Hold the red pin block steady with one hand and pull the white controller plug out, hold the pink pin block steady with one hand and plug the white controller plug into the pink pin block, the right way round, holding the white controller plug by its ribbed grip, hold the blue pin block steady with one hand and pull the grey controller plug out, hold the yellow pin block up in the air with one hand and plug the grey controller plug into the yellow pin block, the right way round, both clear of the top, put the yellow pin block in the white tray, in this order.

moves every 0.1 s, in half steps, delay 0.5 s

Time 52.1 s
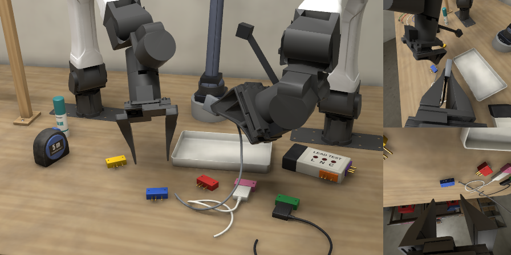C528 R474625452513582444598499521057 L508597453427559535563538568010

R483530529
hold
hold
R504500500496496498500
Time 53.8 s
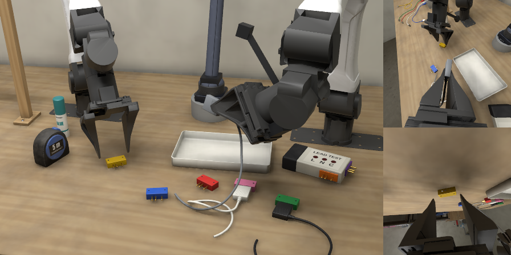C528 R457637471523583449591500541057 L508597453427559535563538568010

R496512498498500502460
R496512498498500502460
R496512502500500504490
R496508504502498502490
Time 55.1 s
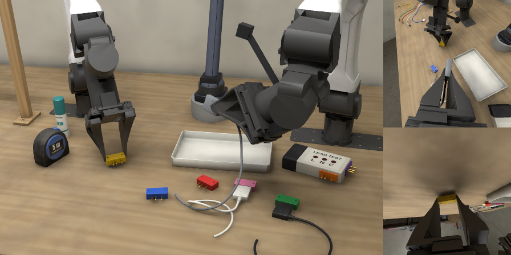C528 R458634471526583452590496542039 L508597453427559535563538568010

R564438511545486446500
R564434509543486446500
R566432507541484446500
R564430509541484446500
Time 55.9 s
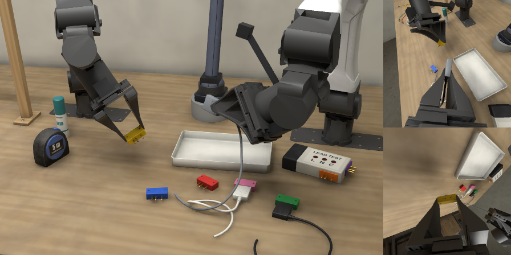C528 R471618467561577481576450541039 L508597453427559535563538568010

R560424497539486444500 L494492496
R558422495539486446500 L480488501502500506500
R556424493537488446500 L466486508500498508500
R546436492532490453500 L453488518
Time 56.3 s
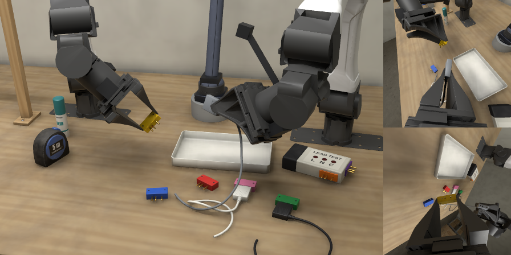C528 R479610466577564497560428535039 L508597453427559535563538568010

R540450494524492463500 L451488524502500508500
L463488522
L477486513
R512482499507496488500
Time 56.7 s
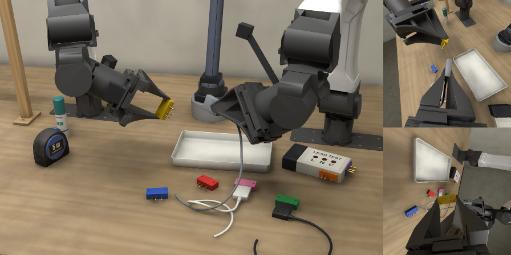C528 R486601463589544511541412525039 L507597453427559535563538567010

R508488498 L494486506502500506500
hold
hold
R506492498504502494500 L494484510504500504500
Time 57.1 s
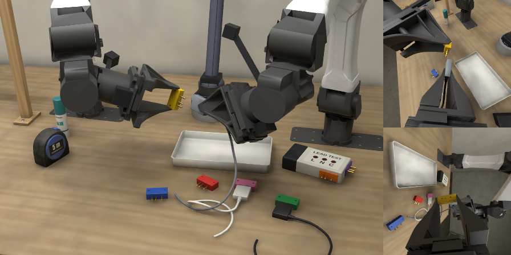C528 R491596463593532517529406519039 L501598455427558536563539567010

R504488496506504496500 L492484510508500504500
R506486496508506494500 L489482512512500505500
R506484498510504494500 L487478511512500505500
R506484500 L489478512512500505500
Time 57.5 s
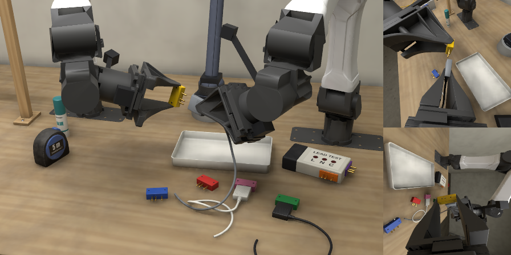C528 R491595463594530518527405518039 L501598455426558535563539567010

R506482502506502492500 L489480512512500505500
hold
hold
hold
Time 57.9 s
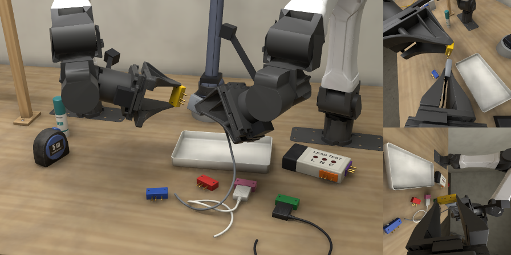C528 R491595462594530517528405515039 L500597455426557536562537569010

hold
R502490500500500494500 L496490502506498502500
R502492498498500494500 L498494498506496498500
R502492498496500494500
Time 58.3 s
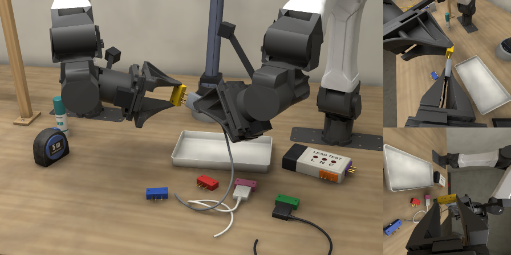C528 R491594462594529517527405512039 L500597456426556537562536570010

hold
R504492498498500494500 L496494502
R504490500502502494500 L494494506504498498500
L492494508506498498500
L492492510508498498500
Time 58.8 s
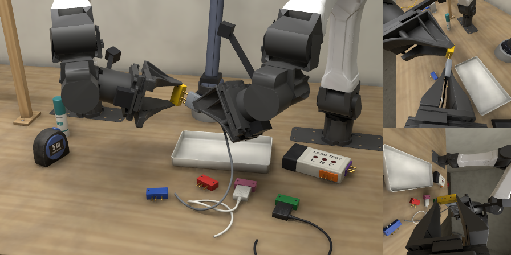C528 R491594462594529516527404512039 L499596456426556537562534571010

R504492498500500496500 L489490518510500498500
R504492492494500496500 L489484524510504500500
R505498488490500496500 L487482529512506505500
R505502484486500497500 L487478531512508507500
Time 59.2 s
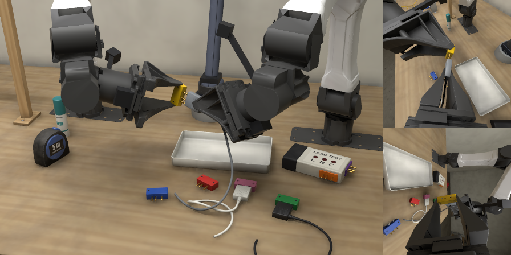C528 R492594461595528516527404513039 L499596456426556537561533572010

R505502484484500497500 L489478532512508507500
L489478532
hold
hold
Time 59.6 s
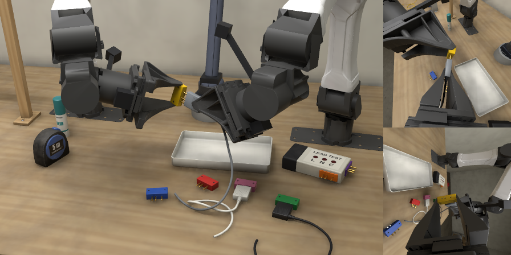C528 R492594462595528516527404511039 L499596456426556538561530573010

R502496494492500496500 L497490514500506506500
R502492504496498494500 L504500502490506504500
L504500500490506506500
R502492502 L502496504
L498496508496504504500
R502492502496500494500 L496494510500502502500
L493494512504502500500
L491492514
R504494498494500494500 L489488518508502500500
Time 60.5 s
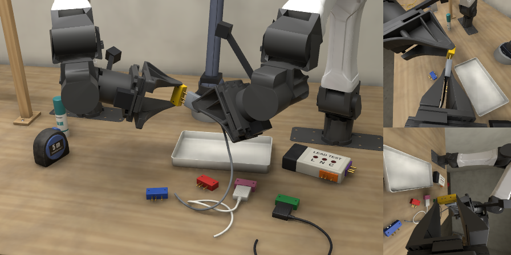C528 R492595462595528516527404511039 L499597456426556538561532572010

R504496492490500494500 L487484523510504502500
R505498488486500495500 L487480529512506505500
R505502482482500497500 L487476531514508507500
L486476533
hold
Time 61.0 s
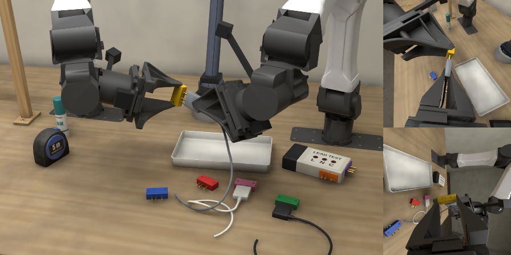C528 R491595462595528516526404511039 L499597456426556538562532572010

hold
R502498494488498495500 L495486518502508506500
R502492502492498494500 L502496506492508506500
R502492504494498492500 L502496504490508508500
R502490504494498492500 L502496504
L500496504492506506500
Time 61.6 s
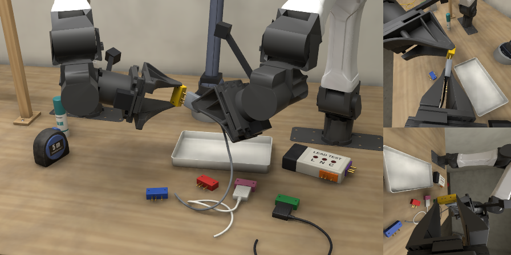C528 R491595462595528516526404511039 L499597457427556538561531573010

hold
hold
R502492500494500494500 L502494496498500502500
R504492498 L504494492500498502500
L504494490500496502500
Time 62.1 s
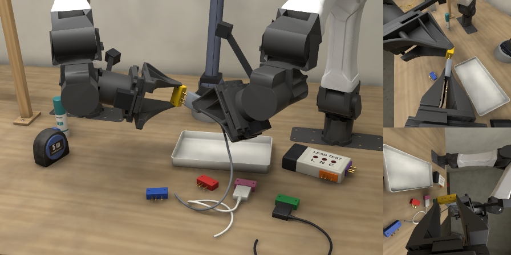C528 R491595462595527516525404513039 L499597457427556538562534570010

R504492498494500494500 L504496492
R502490500494500494500
R502490500
R502490502
hold
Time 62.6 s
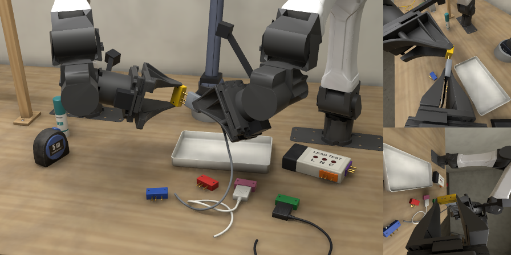C528 R491595462595527516525404514039 L500597456426556537562534571010

hold
R502490504500500494500 L500496500
R502490506 L500496500498500502500
hold
R502490508
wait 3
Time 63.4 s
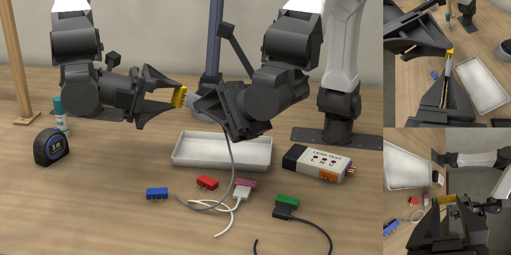C528 R492595461595527516524404515039 L500597456426556537562534571010

hold
R504484502498500492500 L502496498
R504486500 L504496496496500504500
R504486500498500490500
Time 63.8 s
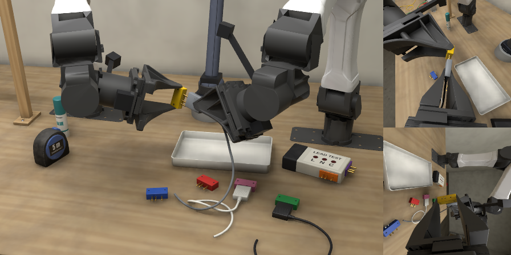C528 R492596462595527516524404515039 L500597456426556537562534571010

R504486500
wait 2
R502486506498498492500 L502502498496500500500
R502488508 L502506496494500496500
L502508496
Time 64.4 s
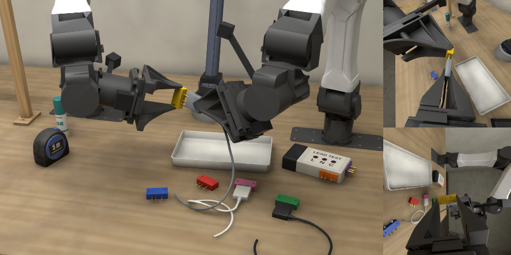C528 R492596461595526516524404515039 L500597455426556537561534571010

hold
hold
hold
hold
R502490504504500496500 L500498496500496498500
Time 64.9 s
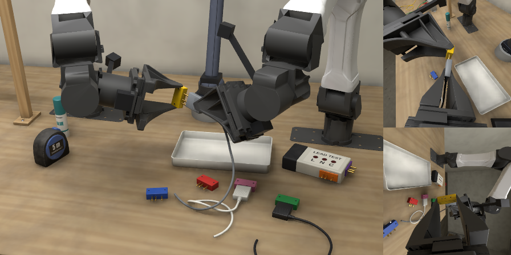C528 R492595461596525516522404516039 L500597455426557537562534571010

R502490502508502498500 L500496494502496498500
R502490500 L500494494504494500500
R502490500508502498500
hold
L500494496502496500500
hold
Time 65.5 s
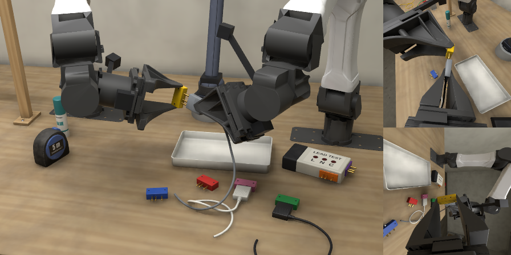C528 R492595461596525516522404516039 L500597455427558536562534571010

hold
R502494500500500498500
L498494500502498500500
L498494502
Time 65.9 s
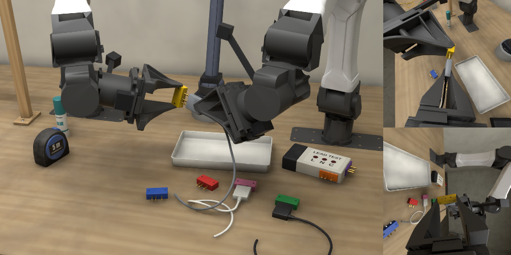C528 R492595461596525516523404513039 L500597455427558536561533572010

R500494500498500498500 L496494506504498498500
L494494506
L494494508506498498500
R502496496496500498500 L491490514508500500500
R502498492492500498500 L489488520510502502500
R504500490490500498500 L489484524510504502500
R505504488488500499500 L491482524510506504500
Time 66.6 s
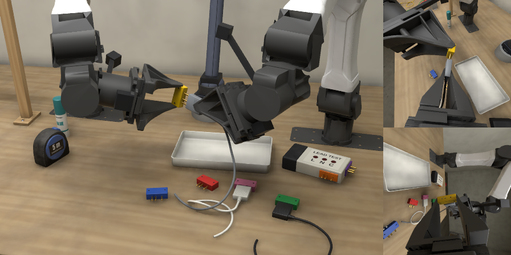C528 R492595461596525516523404513039 L500597455427558536561532573010

L493482524510506506500
R503504486
hold
hold
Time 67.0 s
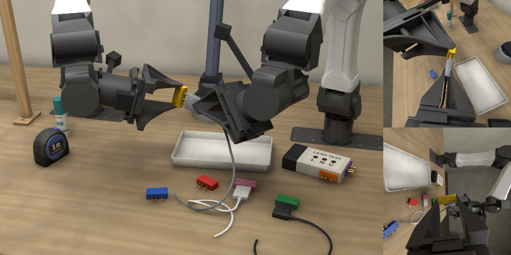C528 R492595461596525516523404513039 L499597456427558537561530574010

R507510468470498499500 L486466549515516515500
R512518449454498498500 L478448575521526525500
R515524427438498497500 L473428601527534531500
R520528407424498498500 L472410625536542538500
R523530387410500498500 L475392641546546542500
R526530369400500497500 L477378657556552547500
R524530363398502497500 L481376653560550547500
R522530365400502497500 L483378649560548543500
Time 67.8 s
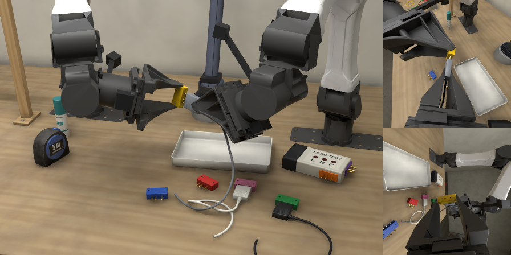C528 R492595461596525516522404515039 L498597457427557538562531572010

R517528383412502498500 L484394633552542536500
R515526403426502499500 L485414611545536530500
R510522422440500499500 L484434587535528524500
R505518442454500498500 L485452565525520517500
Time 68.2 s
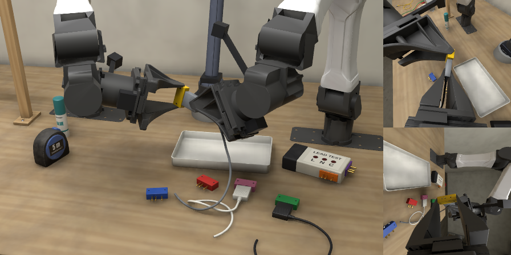C528 R493595461595525516522404517039 L497596459427556539563533570010

R500514462470500499500 L488468539517512513500
R497508480484500499500 L491486518508504506500
R496500496494500500500 L496500496500498500500
R494496508504500498500 L499510482496494496500
R496496506502500498500 L497506486
R496500500498500498500 L494500494500498500500
L494498498
hold
hold
R498500500 L494498498500498500526
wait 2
R498500500498500500500
L510488492500500502500
L535466478500502504500
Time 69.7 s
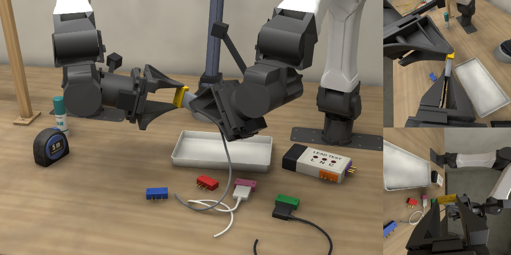C528 R492595461596525516523404516039 L498597458428557538563533570010

R498504500496498504500 L554452468500498502500
R498512502492494510500 L558450469498490500500
R498512504481492515500 L557456481500482498500
R498504504467488518500 L556460497502476496500
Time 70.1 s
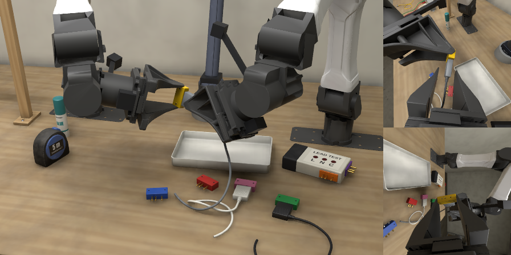C528 R492595461596525516522404516039 L498597457427557538563533571036

R500502508457484520500 L562450499500468498500
R503502516449480522500 L566444491500460500500
R505498522445480523500 L565450485500460500500
R507494524441480523500 L555460485500464500500
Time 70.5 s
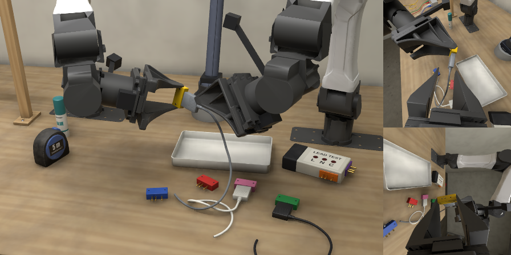C528 R492596462595527517524405519039 L504592451426558533559534573036

R507492524441480525500 L541474488500474498500
R505498524443480525500 L526486495502482498500
R505508524445482527500 L516496499
R503514522447482528500
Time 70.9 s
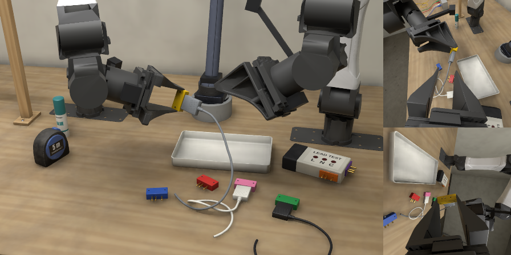C528 R493598463591538518530412536039 L513583450420557519546537580036

R503516520447482528500
R503514516445482525500
R503520516443484525500
R503530516443484525500
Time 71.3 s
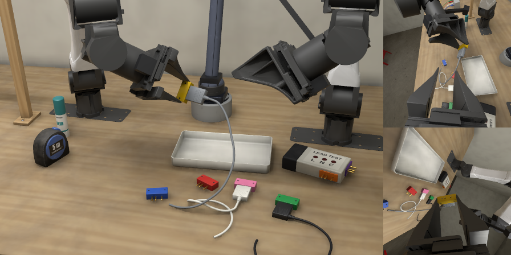C528 R495596467585551515533427560039 L518579448418557510537540584036

R503542514443484525500
R504552510443484525500
R504564506441484525500
R504572500441484523500
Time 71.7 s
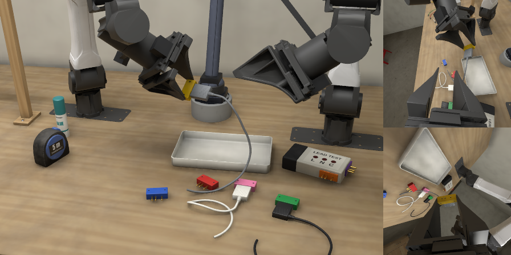C528 R496598472577562511533445577039 L518579448418557510537539584036

R504578494441486521500
R505584484443488519500
R505590480451490516500
R505596484463490514500
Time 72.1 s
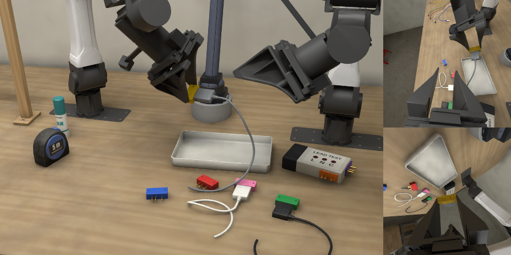C528 R498605478569572504530467589039 L518579448418557510537539584036

R505582486476494509500
R507556482
hold
R509512482
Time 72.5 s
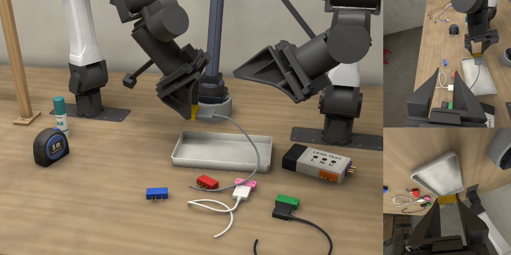C528 R497620482560580495524488596039 L518579448418557510537539584036

hold
hold
hold
R500508496496498502500
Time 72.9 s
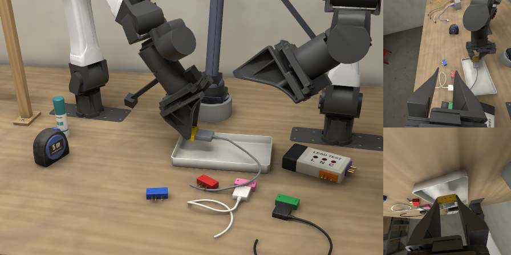C528 R497630482556582491522496597039 L518579448418557510537539584036

R500510496
R502520492494498500500
R505530488
R505546486492498498500
R505554486
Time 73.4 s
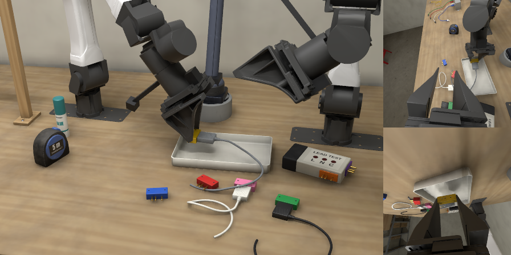C528 R498629481557581489522498597039 L518579448418557510537539584036

R500548492
R498536494496500500500
R500520494
R502512492496500500500
hold
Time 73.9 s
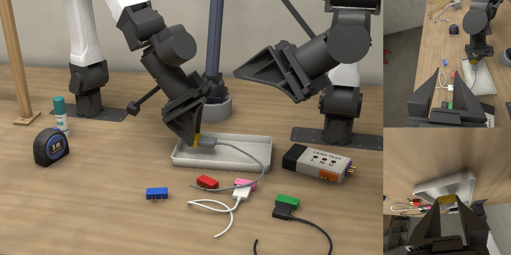C528 R498634480558581488522499598039 L518579448418557510537539584036

hold
R502510502502498500512
R506502506504498498500
R504474506502498496500
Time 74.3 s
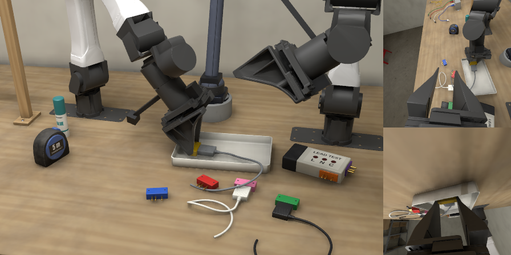C528 R498637480558580487522499598039 L518579448418557510537539584036

R500442506500496496500
R496418506
R498396504
R494394504
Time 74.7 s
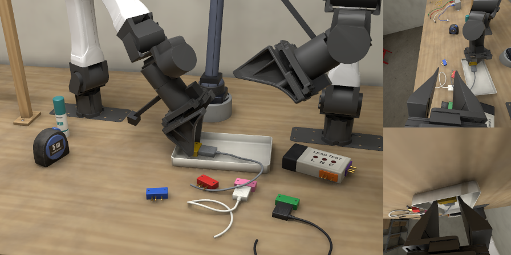C528 R498637480558580488522499598051 L518579448418557510537539584036

R484406509
R473418513504498502500
R473422513504498502500
R479436511502498500500
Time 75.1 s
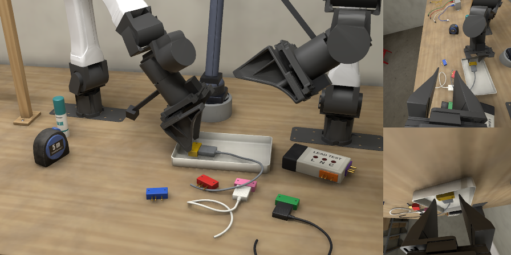C528 R498630480559580488521499598051 L518579448418557510537539584036

hold
hold
hold
hold
